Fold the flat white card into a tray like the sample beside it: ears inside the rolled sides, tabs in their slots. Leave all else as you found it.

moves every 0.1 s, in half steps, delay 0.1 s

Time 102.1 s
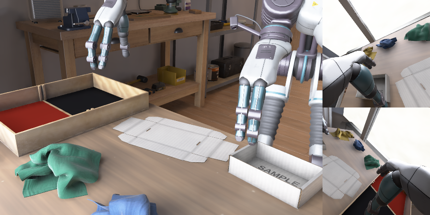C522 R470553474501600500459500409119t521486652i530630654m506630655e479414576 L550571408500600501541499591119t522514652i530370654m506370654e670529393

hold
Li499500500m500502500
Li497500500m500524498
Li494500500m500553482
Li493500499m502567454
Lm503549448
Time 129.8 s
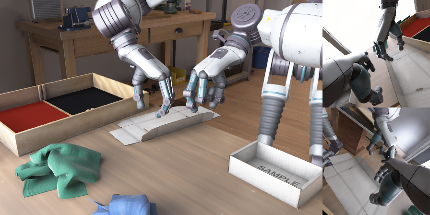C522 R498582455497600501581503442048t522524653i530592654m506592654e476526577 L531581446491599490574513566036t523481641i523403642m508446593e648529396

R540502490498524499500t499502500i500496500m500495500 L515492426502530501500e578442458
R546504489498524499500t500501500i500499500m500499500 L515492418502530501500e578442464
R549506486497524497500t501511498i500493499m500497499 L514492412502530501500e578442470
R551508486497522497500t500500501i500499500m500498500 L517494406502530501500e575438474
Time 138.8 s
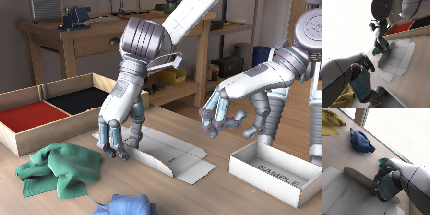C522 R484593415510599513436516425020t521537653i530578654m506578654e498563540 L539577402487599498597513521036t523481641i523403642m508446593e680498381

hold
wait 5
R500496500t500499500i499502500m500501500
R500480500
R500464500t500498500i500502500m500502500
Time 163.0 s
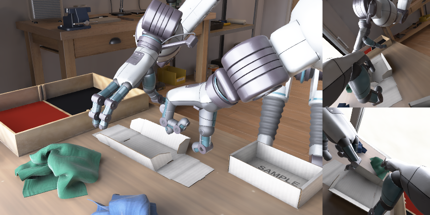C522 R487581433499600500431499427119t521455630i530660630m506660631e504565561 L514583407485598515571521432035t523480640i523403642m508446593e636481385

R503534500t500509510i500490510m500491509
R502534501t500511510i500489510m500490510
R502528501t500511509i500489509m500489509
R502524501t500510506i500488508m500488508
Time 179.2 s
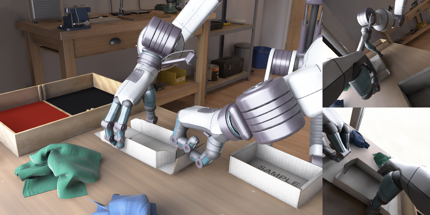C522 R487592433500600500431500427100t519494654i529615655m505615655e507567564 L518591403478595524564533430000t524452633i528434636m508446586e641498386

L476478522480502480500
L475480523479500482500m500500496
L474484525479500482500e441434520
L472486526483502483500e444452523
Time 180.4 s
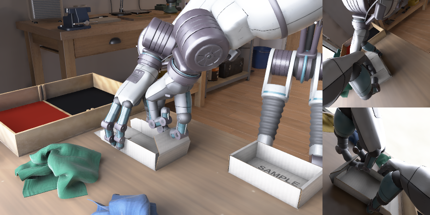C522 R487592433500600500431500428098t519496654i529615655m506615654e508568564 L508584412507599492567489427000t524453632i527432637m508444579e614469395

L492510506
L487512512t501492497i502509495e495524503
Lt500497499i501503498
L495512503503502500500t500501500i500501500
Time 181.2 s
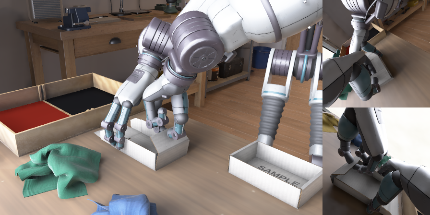C522 R487592433500600500431500428098t519496654i529615655m506615654e508567564 L506585414507599492566489426000t524454632i527429638m508444579e613472396

Lt500508502i499493498m500501504
Lt500513501i499489497m500501508
Lt500515502i499489498m500502509
Lt500512501i499495500m500500507
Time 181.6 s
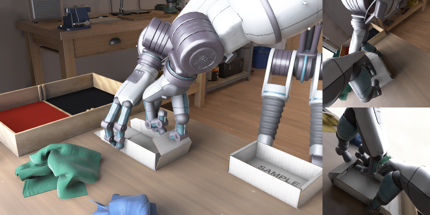C522 R487592433500600500431500428098t519496654i529615655m506615654e508567564 L506586414507599493566490426011t524464633i526420635m508446585e614472396

Lt500503500i500500501m500500506
Lt500498499
Lt500495499
Lt500496499m500500501
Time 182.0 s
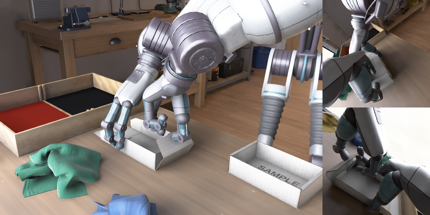C522 R487592433500600500431500428098t519496654i529615655m506615654e508567564 L506586414507599493566490426018t524470634i526418636m508446592e614472396

hold
Lt500498500
Lt500498500
hold
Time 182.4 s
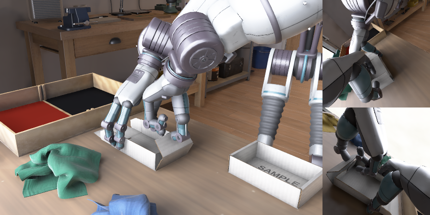C522 R487592433500600500431500428098t519496654i529615655m506615654e508567564 L506586414507599493566490426015t524467633i526419636m508446593e614472396

L500502497503500503500
L502500494506500505500e527528484
L513498485514494512500e561550468
L522494474521490518500t500501500
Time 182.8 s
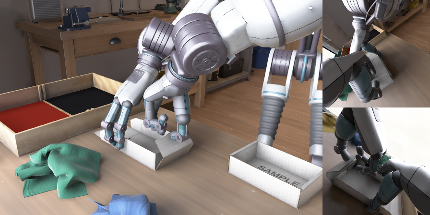C522 R487592433500600500431500427098t519496654i529615655m506615654e508567564 L507585414504600496567494426013t524466633i526419636m508446593e616475394

L530488465526492525500
L533486465528496526500
L535490462526500525500
L535494462526500525500t500499500
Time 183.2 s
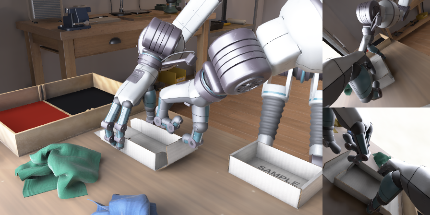C522 R487592433500600500431500428098t519496654i529615655m506615654e508567564 L512582408487598514569519430014t524466633i526419636m508446593e635488387

L535502462528500526500t500498500
L537506460526500525500
L539514460523500522500
Rt501517503i501487501m500491500 L538522459518500518500
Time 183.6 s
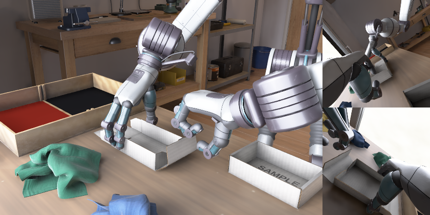C522 R487592433500600500431500428098t519496654i529615655m506615654e508567564 L518581402472591529564540435013t524465633i526419636m508446593e651505386

L529534469514500512500
L518540479509500508500
L509544489
L505546494503500500500
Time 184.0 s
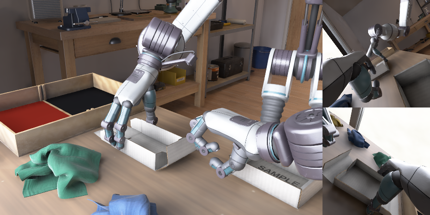C522 R487592433500600500431500428100t519495654i529615655m505615654e508567564 L525587396462584538560554440012t524465633i526419636m508446593e657517389

L500530497
L498512499500500500500
hold
hold
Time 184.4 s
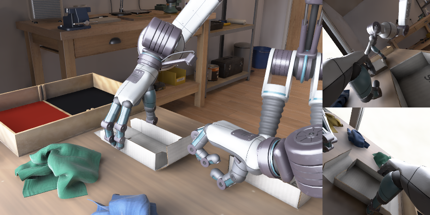C522 R487592433500600500431500428100t519494654i529615655m505615654e508567564 L525593395462584539559555441012t524465633i526419636m508446593e655521391

L491508508502500501500
L481516516503500503500
L477516520503500503500
L479508519503500503500
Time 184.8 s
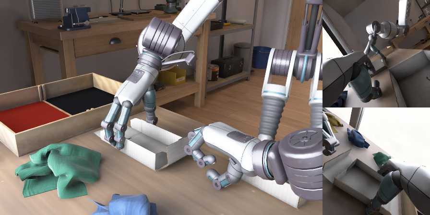C522 R487592433500600501431500428100t519494654i529615655m505615655e508567564 L523594398461583540558556441012t524465633i526419636m508446593e654523392

L477504520503500503500
L475502523503500503500
L474496525503500503500
Rt503519503m500492500 L475492523505500504500
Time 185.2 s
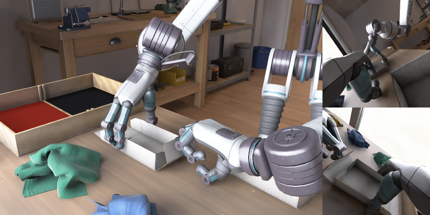C522 R487592433500600501431500428100t519494654i529615655m505615655e508567564 L518594402460582541558558442012t524464633i526419636m508446593e651525393

L476488522505500504500
L476488522505500504500i500500499
L475490523
L474494525502500501500
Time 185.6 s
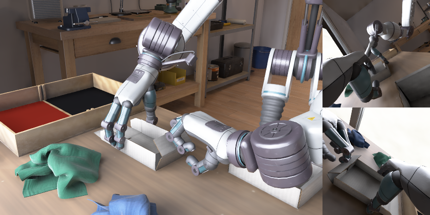C522 R487592433500600500431500428099t519496654i529615655m505615655e508567564 L513591407458579544556561444012t524464633i526419635m508446593e648526395

L474498525
L475500523
L477504520i499500501
Rt501513502i500490501m500493500 L479508519498500499500
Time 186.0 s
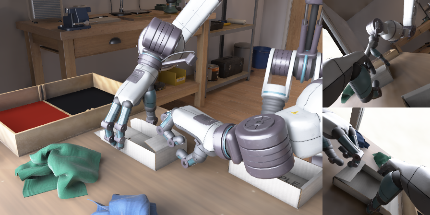C522 R487592433500600500431500427099t519496654i529615655m505615655e508567564 L508590412457579544556561444012t524464633i526419634m508446593e645526396

Rt500504501i500497500m500498500 L484512513489500491500
Rt500499500i500501500m500501500 L489512507480500480500
L493510505474500475500
Rt501501500i500501500m500501500 L495514506472500474500i500500501
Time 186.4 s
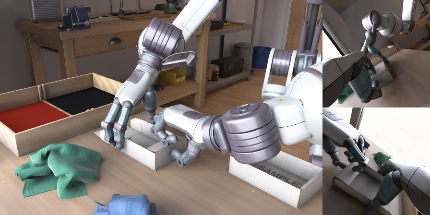C522 R487593433500600500431500427104t518492653i529617655m505616654e508567564 L506593414465586536561550439012t524465633i526419635m508446593e641522395

Rm500501500 L496514505472500474500
Rt501501500i500502500m500502500 L497512500475500474500
Rt502495498i501509500m500509500 L503516497477500475500
Rt502487495i501511499m501516499 L505518494477500478500i500500499m500500503
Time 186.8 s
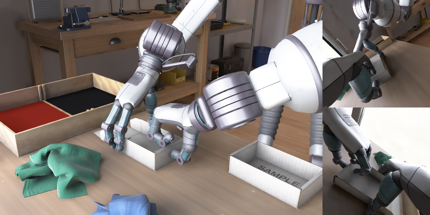C522 R487594433499600500431500427107t519492653i529620655m505619654e508568564 L506595414482597519568526431012t524465633i526419636m509446590e634506391

Rt503485493i501517495m501516497 L505516494486500486500
Rt501485492i501519491m501513495 Lm500499504
Rt502489493i500513493m500510494 Lm500500503
Rt499494496i500508495
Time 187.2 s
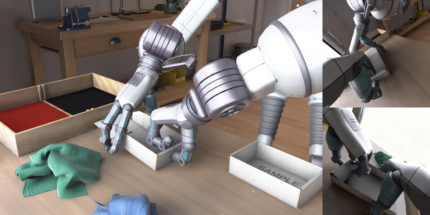C522 R487594433499600500431499427119t522475645i530640649m506637651e508568565 L507597413491599510570514430013t524465633i526419635m509445593e628496391

Ri500504496
hold
hold
R500486500i500499500 L500504500497502495500t500499500i500502500m500500499
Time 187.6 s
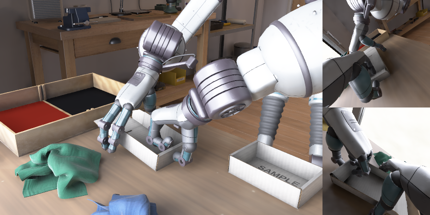C522 R487594433499600500431499427119t521471643i530643646m506642648e508568565 L507597413491599510570514430013t524465633i526419635m509446594e628496391

R500470500t500501501 L502504501491506489500t501494498i501506498m500500496
R500462500t502501501 L500504503486506488500t501489496i502510496m500501496
R499466502t502502502 L500504503486506488500t501486495i502512495m500501496
R500464500t501502502 L500502503489506488500t501489496i502508497m500500496
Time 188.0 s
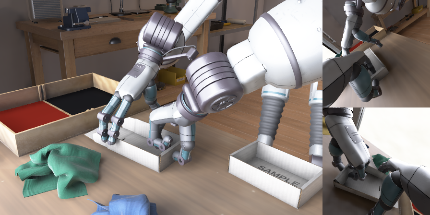C522 R487588433499600500431499427119t522472644i530642647m506642648e507567563 L508598413498600503568504427004t525460632i527425633m509446591e624492392

R502464501t500502501 L500500500489506488500t501490496i501506498m500500496
R500464500t499501501 L501502498491504492500t501491497i501505499m500500496
R500464500t499501500 L501500498494502495500t500491497i500506499m500500496
R501462498 L501500498t500490496i501507498
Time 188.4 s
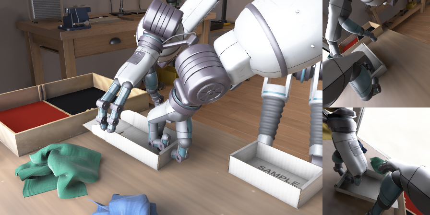C522 R487581433499600500431499427119t522474645i530642647m506642648e505566561 L508598413504600496565494424000t526455631i528430632m509445588e617486394

R503466500 Lt500489496i501508498m500500496
R500478500 Lt501488495i502509497m500500496
Lt501487495
Lm500500497
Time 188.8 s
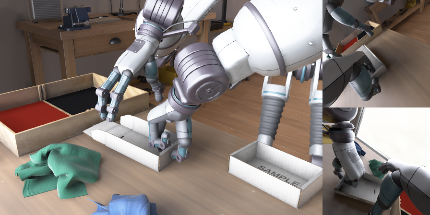C522 R488574433499600500431499427119t522475645i530642647m506642648e502564559 L508598412505600495565493424000t525455632i528431634m508443584e617485395

L500502500i501508495m500500497
L500506500498500499500e504512498
L500512500497500497500m500501498e502516501
L503516500497500497500e500516503
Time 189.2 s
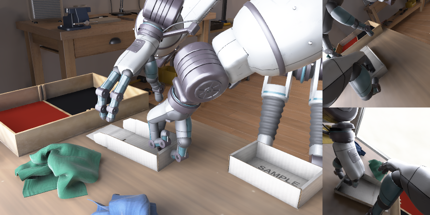C522 R488574433499600500431499427119t522475645i530642647m506642648e502564559 L508598412506600494565492424000t525454632i528431634m508442580e617486395

L501518498497500497500e499516504
L503522500497500497500m500502499e500520503
L504526498495500496500e497520503
hold
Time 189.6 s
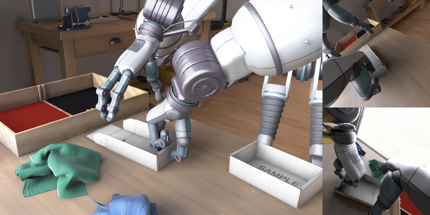C522 R488574434499600500431499427119t522475645i530642647m506642648e502564559 L508598412507599492565489425000t525455632i528431633m508442579e617488395

hold
hold
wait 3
R497502495
hold
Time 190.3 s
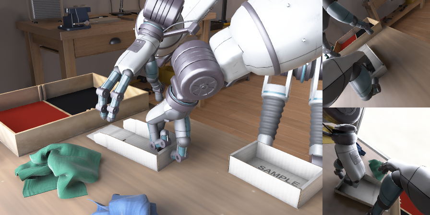C522 R488574434499600500431499427119t522475645i530642647m506642648e502564559 L508598412508599491565488425000t525455632i528431632m508443578e616488395

hold
hold
L504524498500502497500t500491497i501506499
Lt500493498i501504500e500522503
Lt500495499i500502500e508530499
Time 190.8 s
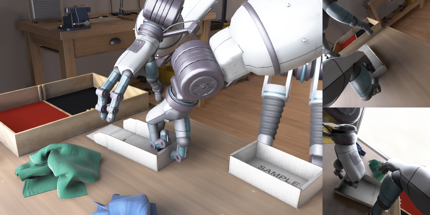C522 R488574433499600500431499427119t522475645i530642647m506642648e502564559 L508598412508599491565488425000t525455632i528431632m508443578e616488395

R497502497 L504524495502500501500t500496499i500501500
R497500497 Li500501500
Lt499497499i500501500
Li500501500
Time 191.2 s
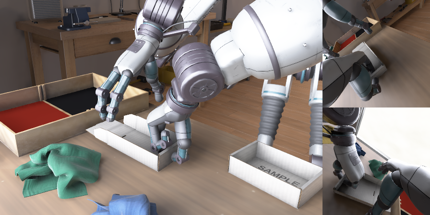C522 R488574433499600500431499427119t522475645i530642647m506642648e502564559 L509599412508599491565488425000t525456632i527430634m508443576e618491395

L501516498t499497500
Li500499500m500501504
Lm500501505
Lt500497499
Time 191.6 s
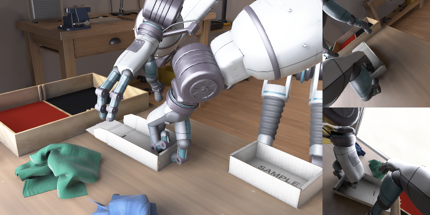C522 R487574433499600500431499427119t522475645i530642647m506642648e502564559 L508599412508599491565488425000t525456633i527430634m508443576e618491395

Lm500501506
L500512500497500495500t501493497i501504499e492508506
L499510502491500489500t501488494i501508496e481500510
L497508503488500487500t501487493i502510495m500501504e473492514
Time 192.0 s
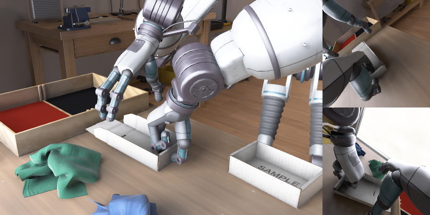C522 R488574433499600500431499427119t522475645i530642647m506642648e502564559 L509599412509599490565486425000t525456633i528430634m508444577e617491395

L497504503488500487500t501485493i502510495m500501502e471486515
L500502503491500489500m500501501
hold
L503508500500500500500e506516500
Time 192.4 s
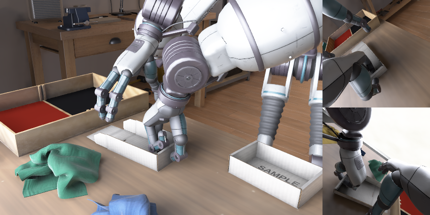C522 R487574433499600500431499427119t522475645i530642647m506642648e502564558 L508599412517597481563475427000t525456633i528431634m508444579e612488397

L503514497503500503500e517530496
Le510526498
L503514497
hold
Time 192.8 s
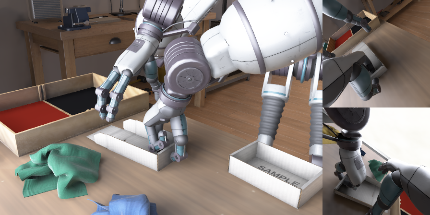C522 R488574433499600500431499427119t522475645i530642647m506642648e502564559 L508599413515597483564477426000t525456633i528431634m508444578e614491397

hold
hold
Ri499498501m500495501
Rt500503503i496495503m500471500
Rt500508505i494491505m501429480
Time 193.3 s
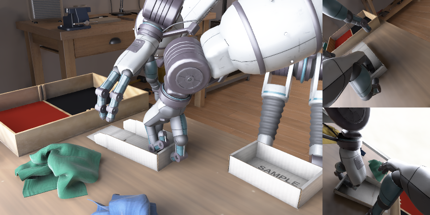C522 R487574433499600500431499427119t522475645i530641647m506641648e502564559 L508599413515597483564477426000t525456633i528431634m508444578e614491397

Rt500512506i493490505m502423455
Rt500509504i495492503m502448453
Rm502480464
hold
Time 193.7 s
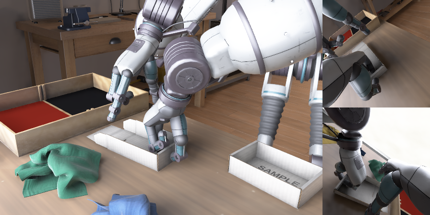C522 R487574433499600500431499427090t521485651i522631652m507559609e502564559 L508599413515597483564477426000t525456633i528431634m508444578e614491397

hold
Ri500503499
hold
R503502500499494502500t500509502i500496501 L503512497
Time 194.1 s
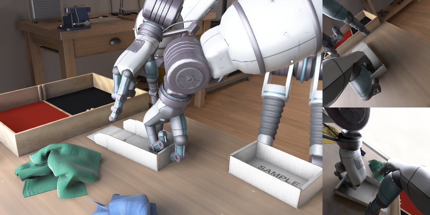C522 R487574433499600500431499427084t521486652i522627654m509554593e502564559 L508599413515597483564477426000t525456633i528431634m508444578e614491397

R510502503496480505500t500512502i500492501 L503508497
R518504507492468506500t500514501i500490500 L508506494e514518496
R519504508490464505500t500512500i500492499 L518506489e525524490
R520504507490464505500t500510499 L526506485
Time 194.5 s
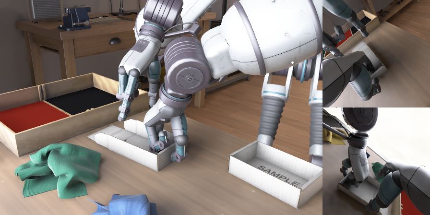C522 R489574434496600497441495419067t522498654i522617656m509554593e501562564 L509599412516597483563477426000t525456633i528431634m508444578e615492396

R520502507490464505500t500510500i500495499 L531506482500502500500
R519504508489464504500t500509497i499493500 L530506481
R518504510490464502500t501510491i500490496 L528506482
R516504509490464502500t501508490i501489490 L527506484
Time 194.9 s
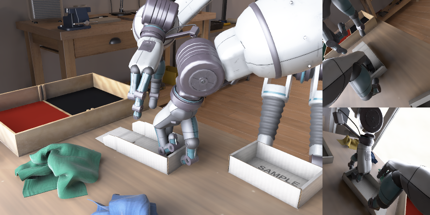C522 R494575435494599487468486406048t522512652i521608655m509554593e499556576 L514599409515597482563477426000t525456633i528431634m508444578e621494393

R518504507489464501500t500502495i500495494 L528506482
R518506507490464499500t500501497i501497492 L528506482
R516506509490464499500t501504494i501497495 L530506483
R516504509488464498500t501503495i501497494 L528506482501502498500
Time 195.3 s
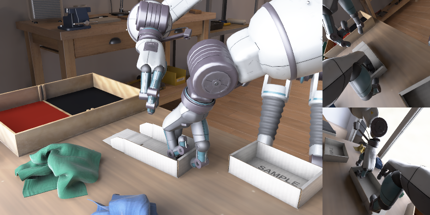C522 R498575437497598479494479402038t523518644i522598645m509554593e494547585 L520599406515597482563477426000t525456633i528431634m508444578e626493391

R516504509488464498500t500500498i500500499 L528506482
R515504507490464497500 L528506482500502500500
R515506507490464497500 L528506482t501485492i501509496
R513506506490464497500 L523508485
